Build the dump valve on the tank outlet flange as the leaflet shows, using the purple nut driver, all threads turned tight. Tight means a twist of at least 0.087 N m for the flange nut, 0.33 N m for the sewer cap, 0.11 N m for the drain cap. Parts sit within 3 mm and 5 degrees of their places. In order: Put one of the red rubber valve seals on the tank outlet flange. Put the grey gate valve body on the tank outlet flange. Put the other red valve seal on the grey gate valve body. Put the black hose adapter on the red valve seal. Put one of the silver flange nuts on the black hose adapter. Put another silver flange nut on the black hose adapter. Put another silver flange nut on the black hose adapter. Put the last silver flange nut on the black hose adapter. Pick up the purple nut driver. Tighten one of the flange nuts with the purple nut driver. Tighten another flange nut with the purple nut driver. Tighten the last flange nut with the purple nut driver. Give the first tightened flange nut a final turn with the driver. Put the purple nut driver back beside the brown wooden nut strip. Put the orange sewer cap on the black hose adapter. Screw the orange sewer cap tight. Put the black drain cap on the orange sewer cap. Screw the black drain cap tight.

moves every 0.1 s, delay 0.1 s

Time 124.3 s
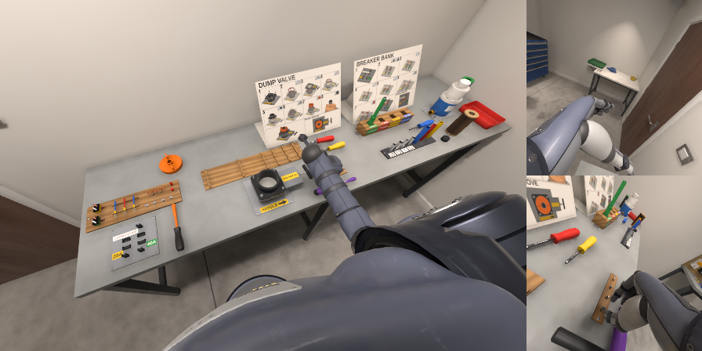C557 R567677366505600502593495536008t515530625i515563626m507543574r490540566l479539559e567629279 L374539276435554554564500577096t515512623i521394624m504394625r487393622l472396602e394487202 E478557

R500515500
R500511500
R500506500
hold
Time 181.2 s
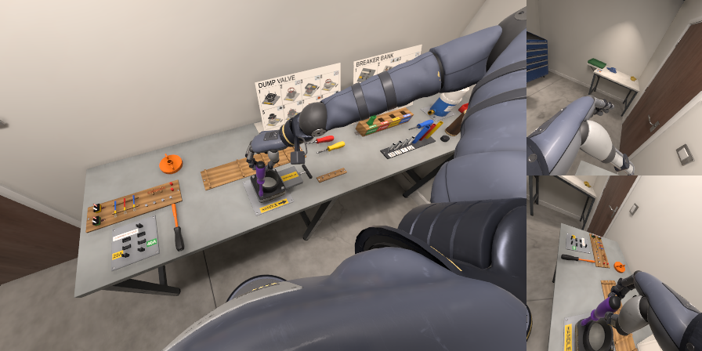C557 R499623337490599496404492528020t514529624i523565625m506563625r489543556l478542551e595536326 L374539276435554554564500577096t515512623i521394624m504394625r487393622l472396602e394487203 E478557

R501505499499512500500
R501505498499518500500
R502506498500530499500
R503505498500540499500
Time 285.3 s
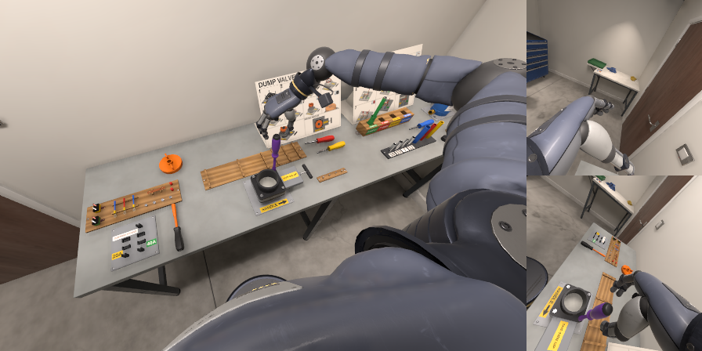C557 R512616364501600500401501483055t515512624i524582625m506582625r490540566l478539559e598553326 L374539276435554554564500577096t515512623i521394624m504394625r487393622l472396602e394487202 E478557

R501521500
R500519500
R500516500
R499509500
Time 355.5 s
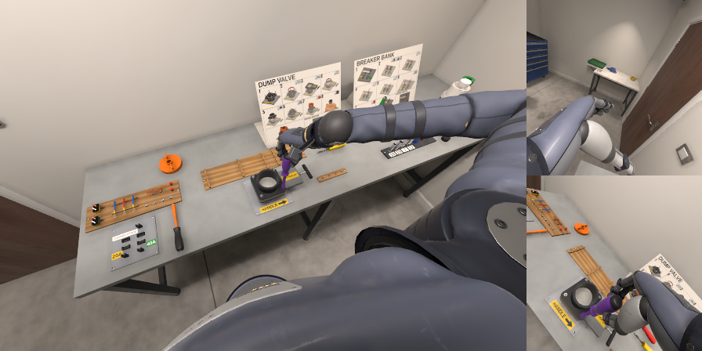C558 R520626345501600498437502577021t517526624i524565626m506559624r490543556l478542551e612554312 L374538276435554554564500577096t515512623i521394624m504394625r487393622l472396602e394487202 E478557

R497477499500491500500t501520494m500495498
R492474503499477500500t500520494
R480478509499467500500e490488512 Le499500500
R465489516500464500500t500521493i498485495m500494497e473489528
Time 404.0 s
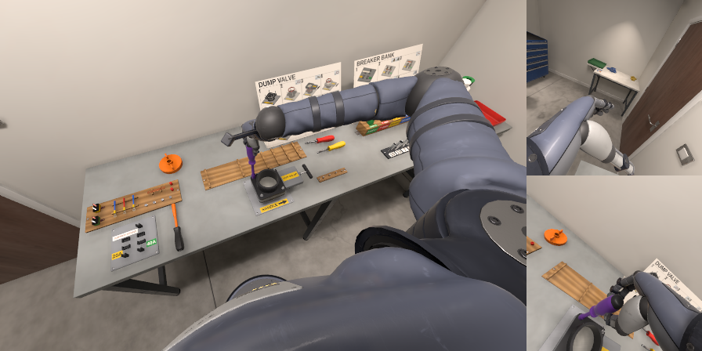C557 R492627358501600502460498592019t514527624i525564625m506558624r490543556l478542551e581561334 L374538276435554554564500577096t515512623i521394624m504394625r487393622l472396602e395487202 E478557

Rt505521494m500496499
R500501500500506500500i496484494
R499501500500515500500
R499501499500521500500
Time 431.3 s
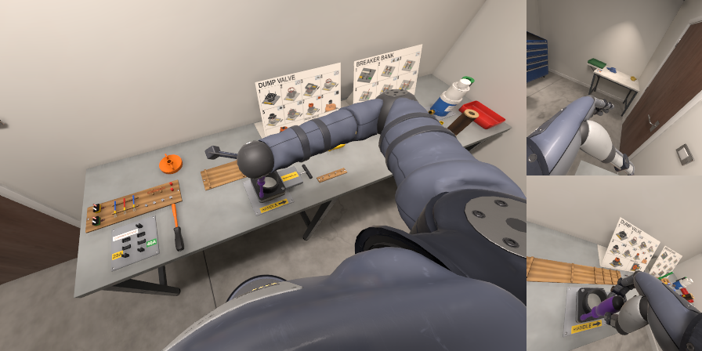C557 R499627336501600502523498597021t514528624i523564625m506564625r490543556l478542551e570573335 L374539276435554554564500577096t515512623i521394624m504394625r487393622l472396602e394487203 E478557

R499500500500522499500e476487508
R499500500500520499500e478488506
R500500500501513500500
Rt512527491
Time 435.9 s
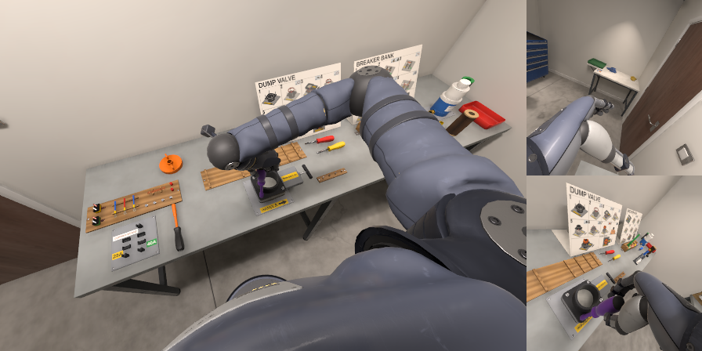C557 R499627335503600501573497569023t515527624i524566625m506565625r490540564l479539558e553563339 L374539276435554554564500577096t515512623i521394624m504394625r487393622l472396602e394487203 E478557

Ri498487496m499490496r500500497
Rt502522493r500500497l500500498
Rr500500497l500500498
Rt503522493r500500497l500501498
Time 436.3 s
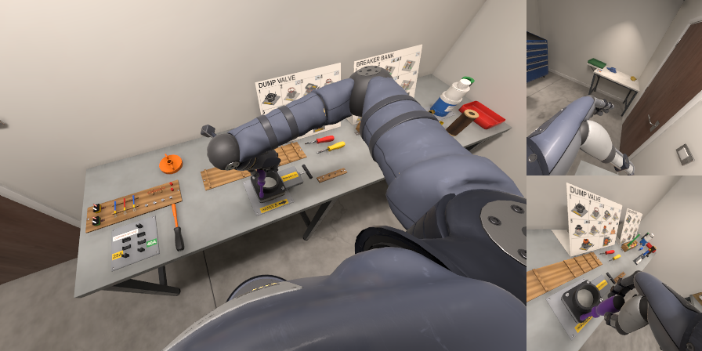C557 R499627335503600501573497569022t514528624i524565625m506565625r490540561l479539556e553563339 L374539276435554554564500577096t515512623i521394624m504394625r487393622l472396602e394487203 E478557

hold
Rr500501498l500501498
R500499500
hold
Rr499501499l500501498
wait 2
R499496500500496500500r500501499e499488502
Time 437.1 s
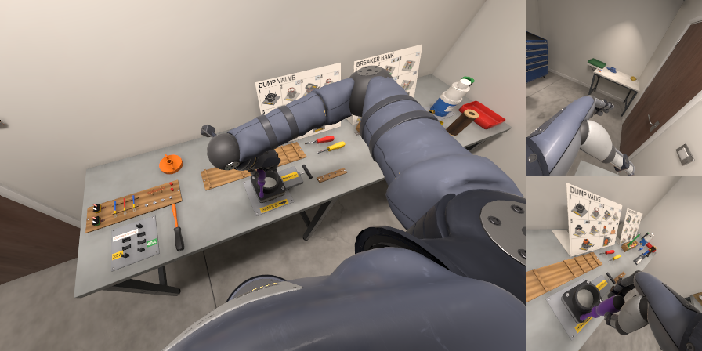C557 R499627335503600501573497569022t514528624i524565625m505565625r490541557l478542551e553563339 L374539276435554554564500577096t515512623i521394624m504394625r487393622l472396602e394487202 E478557

R498494500500491499500e496478503
R499492499500489499500e495474502
R500493499500490499500e499475502
R500493500500494500500e499479501
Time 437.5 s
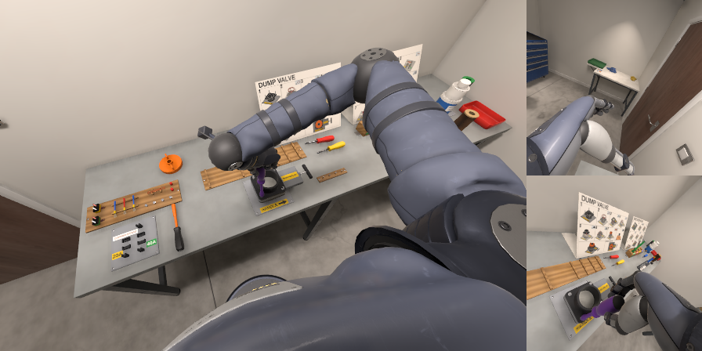C557 R499624335503600502564497577022t515528624i524565625m505565625r490542556l478542551e552556340 L374539276435554554564500577096t515512623i521394624m504394625r487393622l472396602e394487202 E478557

R500492500e499484500
R500490500e499486500
R500487500e497484499
R500483500e499477499
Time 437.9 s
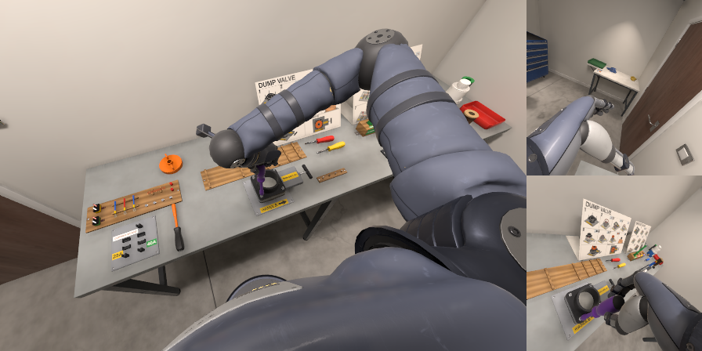C557 R499621335503600502561497579022t515528624i524565625m505565625r490542556l478542551e552549340 L374539276435554554564500577096t515512623i521394624m504394625r487393622l472396602e394487202 E478557

R504480500500499499500e500473497
R517481504500496498500e518476497
R533485508501493496500e535483496
R544492512501490495500e546488493
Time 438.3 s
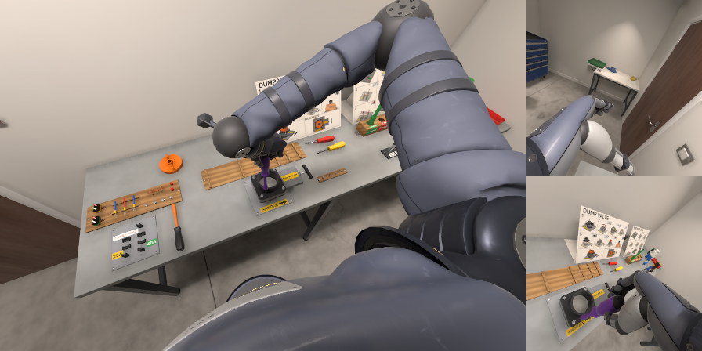C557 R504613337505600502558495581022t515528624i524565625m505565625r490542556l478542551e555539340 L374539276435554554564500577096t515512623i521394624m504394625r487393622l472396602e395487203 E478557

R549497514501488494500e553492490
R550499514501486493500e554494485
R549499513501485492500e560500481
R549499512500484492500e562504473
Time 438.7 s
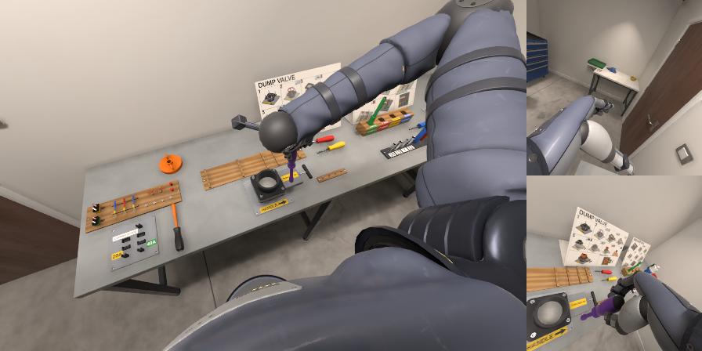C557 R524612342513599505541490591022t515528624i524565625m505565625r490542556l478542551e575534335 L374539276435554554564500577096t515512623i521394624m504394625r487393622l472396602e394487202 E478557

R548498512500484491500t501522493r500501500e565510467
R549499513500483491500e567523457
R549500513499483491500e566531448
R550500513499483490500e559532441
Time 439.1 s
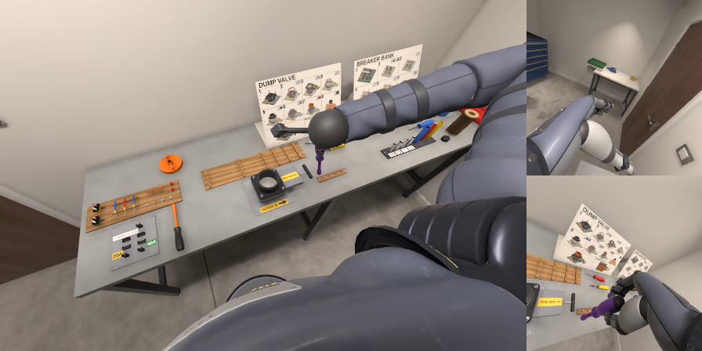C557 R546612348524597509516487598022t514528624i524565625m505565625r490543556l478542551e603540320 L374539276435554554564500577096t515512623i521394624m504394625r487393622l472396602e395487202 E478557

R550502513499483489500e549527438
R547509513498484490500e536521442
R542519512498484490500e526515452
R533532509498485490500e513509471
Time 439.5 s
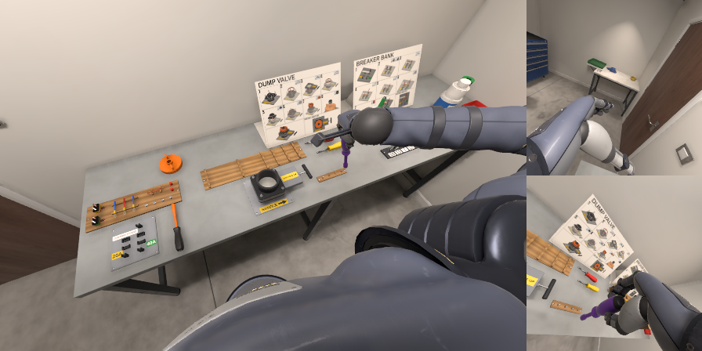C557 R564613353534593513493489599022t514528624i524565625m505565625r490543556l478542551e623551295 L374538276435554554564500577096t515512623i521394624m504394625r487393622l472396602e394487202 E478557

R525543507497486491500e506502489
R519548506497488492500
R515548505497490493500
R509544503498492495500
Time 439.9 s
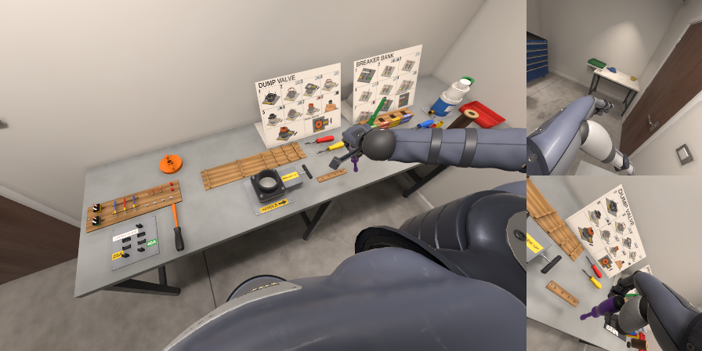C557 R578632357544588517470496595022t514528624i524565625m505565625r490543556l478542551e627553288 L374539276435554554564500577096t515512623i521394624m504394625r487393622l472396602e394487203 E478557

R505538501498494496500
R502530499e491505515
R500522499e493506511
R500512499e496505504
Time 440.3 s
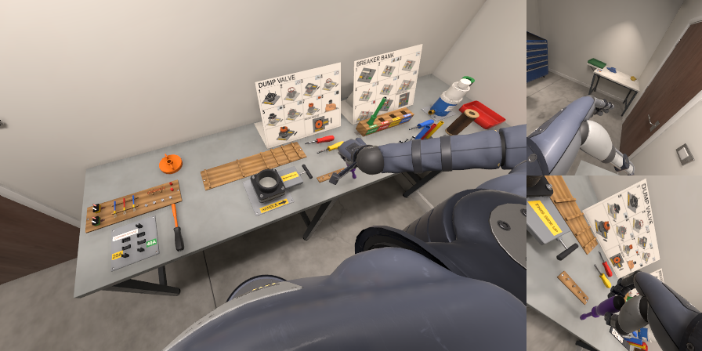C557 R580647357547586518464501593022t514528624i524565625m505565625r490543556l478542551e623554296 L374539276435554554564500577096t515512623i521394624m504394625r487393622l472396602e394487202 E478557

hold
hold
hold
R495503496t502520494i499489497m501492497
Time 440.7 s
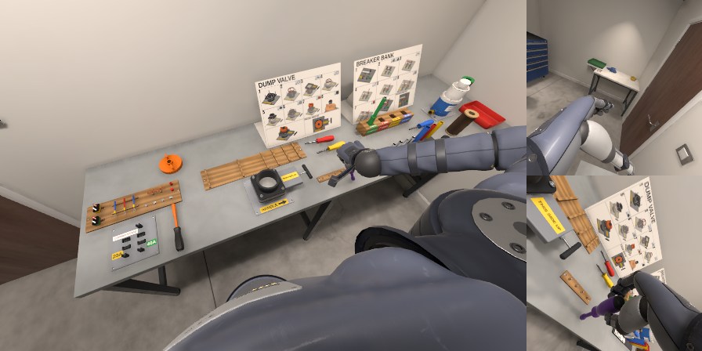C557 R580649357547587518464500593022t514528624i524565625m505565625r490543556l478542551e622556297 L374539276435554554564500577096t515512623i521394624m504394625r487393622l472396602e394487202 E478557

R490508491t501516496i499491498m501494498
R485511490t501513497i499492498m500495499
R482513492t501511497i498493498m500496499
R480516492t501509498i499494498m500497499
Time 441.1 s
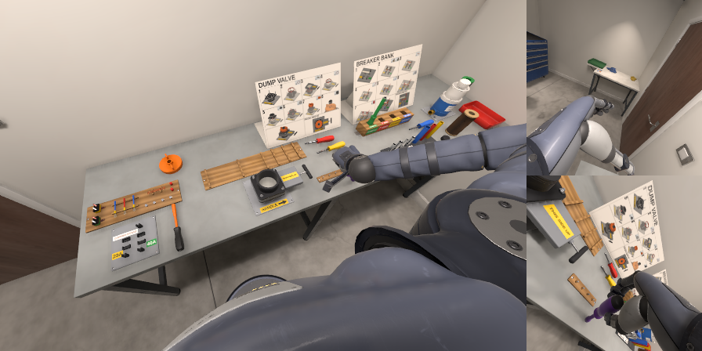C557 R575653354547587518464500593023t514527624i524565626m506565625r490543556l478542551e620557301 L374539276435554554564500577096t515512623i521394624m504394625r487393622l472396602e394487203 E478557

R480519492500500501500t501508498i499495498
R481522492499500504500i499495499m500498500
R482525492497500507500t501507499l500500501
R484527493496499509500i499495499r500500501
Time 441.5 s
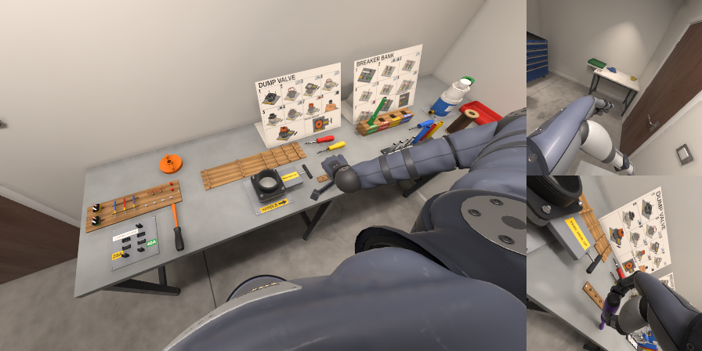C557 R567662351544588517464500593024t514527624i524566626m506566625r490543556l478542551e614563309 L374539276435554554564500577096t515512623i521394624m504394625r487393622l472396602e395487202 E478557

R486527495496500510500
R489527496496500510500r500499501l501499501
R492527497496500510500t501507499i499496499m500499500r500499501l501499501
R494525497496500509500t501506499r500499501l501499502
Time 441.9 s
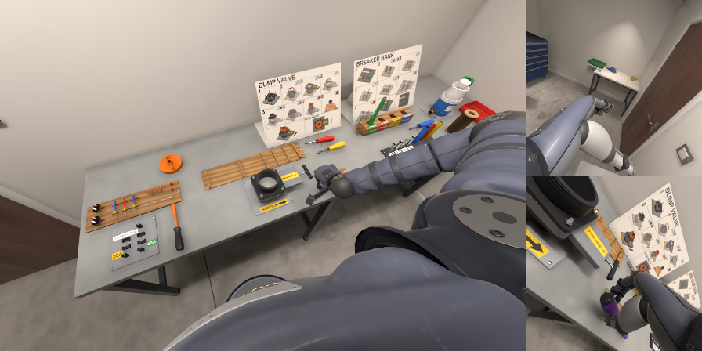C557 R561674349531594512463500593024t514526625i524566626m506565625r490542557l478541552e610568312 L374539276435554554564500577096t515512623i521394624m504394625r487393622l472396602e394487202 E478557

R497522498497500508500r500500502
R498518499498500506500t501505499r500500502
R499514500499500504500i500497499l500500501
R499508500499500503500t501505499m500499500r500499502l500500502
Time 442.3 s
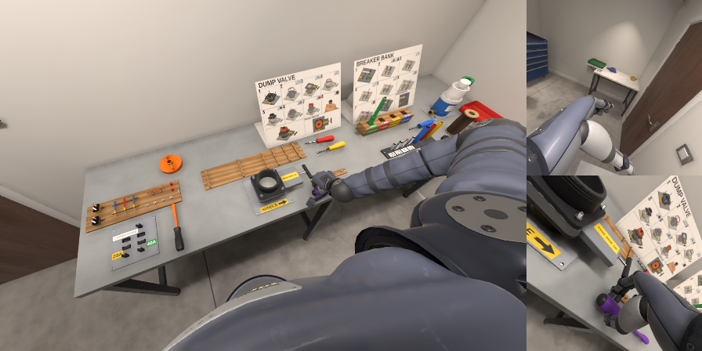C557 R559683348521597508464500593025t514526625i524566626m506566625r490542560l479540554e608572312 L374539276435554554564500577096t515512623i521394624m504394625r487393622l472396602e394487202 E478557

R500505499
Rt501507498m500498499
Rt501508498i499497499r500500499l500500499
hold
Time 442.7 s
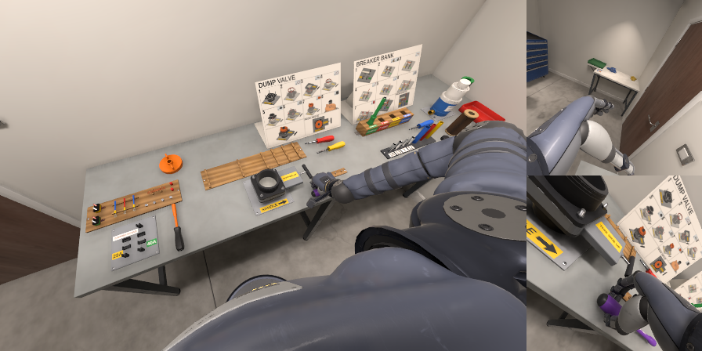C557 R559685348519598507464500593025t514525625i524565625m506566626r490541561l478540556e608574313 L374539276435554554564500577096t515512623i521394624m504394625r487393622l472396602e394487203 E478557

Rr499501498
Rt501506499r500501499
Rt500502500i500499500m500499500r500500501
Rt500499500i500501500m500501500
Rt500498500i500502500m500502500
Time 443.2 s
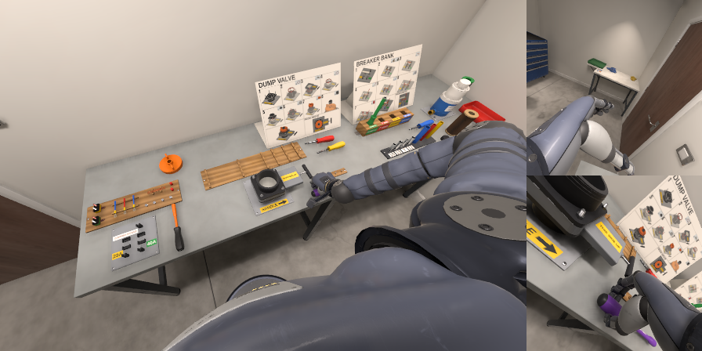C557 R559685348519598507464500593026t514525625i523566625m506566625r490542560l478540554e608574313 L374539276435554554564500577096t515512623i521394624m504394625r487393622l472396602e394487203 E478557

Rt500497500i500504500m500504500
Rt500496500i500505500m500505500
Rt501489500i500512500m500512500r500500502l500500502
Rt501488500i500514500m500514500
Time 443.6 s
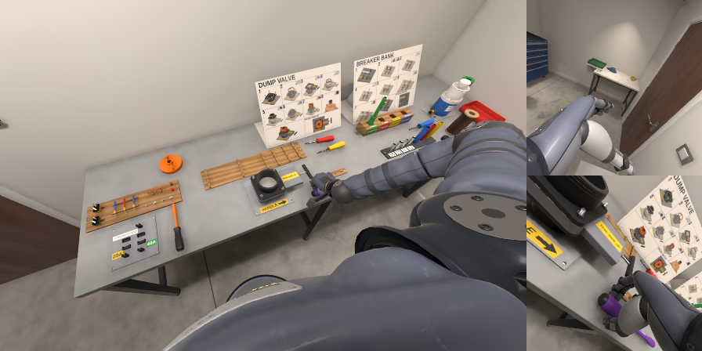C557 R559685348519598507464500593036t514520625i523571625m506571625r490541561l478540555e608574312 L374539276435554554564500577096t515512623i521394624m504394625r487393622l472396602e394487202 E478557

Ri500511500r500500502
Rr500500502l500500502
Ri500505500r500500502
hold
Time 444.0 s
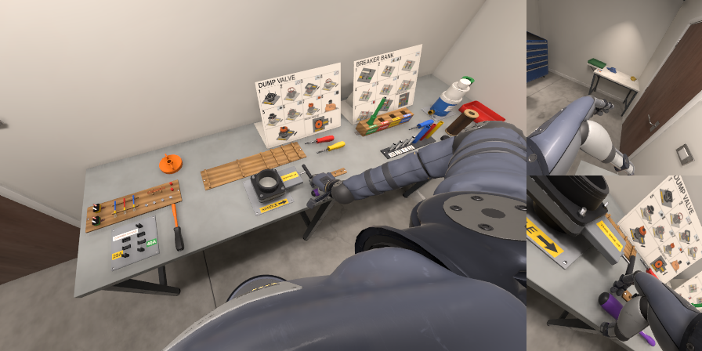C557 R559685347519598507464500593058t515510625i523583626m506584625r490541564l478540558e608574313 L374539276435554554564500577096t515512623i521394624m504394625r487393622l472396602e394487203 E478557

Ri500504500r500499501l501500501
Rr500499501
R499497502i501504499r500499501
R499489502l500499501
R499478502501500501500
R496467502503500504500
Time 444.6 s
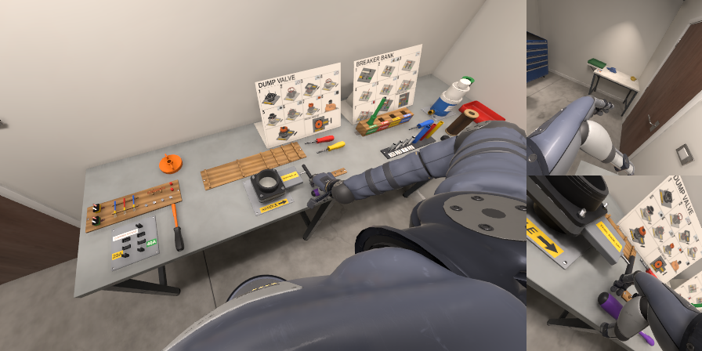C557 R559684347519598507463501593059t515509625i524584625m506584625r490540566l479540559e608573312 L374539276435554554564500577096t515512623i521394624m504394625r487393622l472396602e394487203 E478557

R491460502506499507500
R485456501508499510500i500503500e517481485
R481456499509499512500i499500500e514484486
R483465499507499510500i499498501
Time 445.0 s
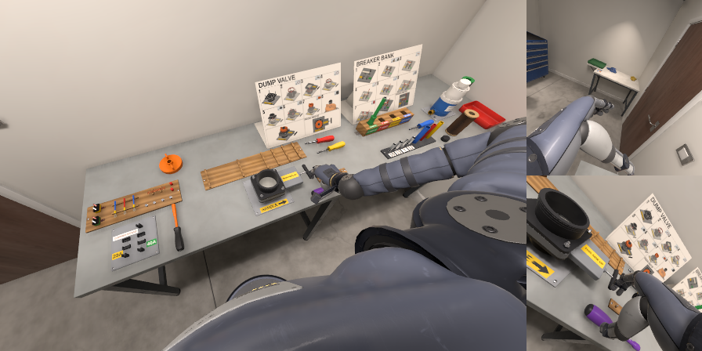C557 R556670348512598513463492592061t515509625i524587625m506584625r490540566l478539559e615566306 L374539276435554554564500577096t515512623i521394624m504394625r487393622l472396602e394487203 E478557

R488476499504500506500
R494487500502500503500i500498500
R498496500
hold
